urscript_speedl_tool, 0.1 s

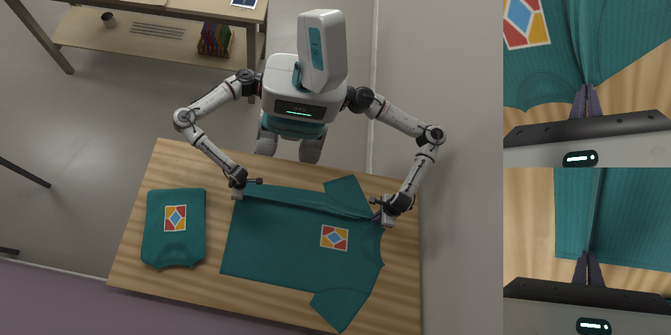R -54 1357 430, 0 100 -1, -18 -1 -98, 4. L 558 1357 316, -1 100 -1, 18 1 98, 5. Base. Camera 1384, 0 92 39, 100 0 0

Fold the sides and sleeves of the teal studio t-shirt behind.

speedl(in_tool([-0.001, 0.022, -0.081, -0.09, 0.00, 0.00]), a=5) # right
rq_move(255) # right
speedl(in_tool([-0.004, -0.027, -0.076, 0.15, -0.04, 0.04]), a=5) # left
rq_move(255) # left
set_base([0.000, 0.000, 0.00])
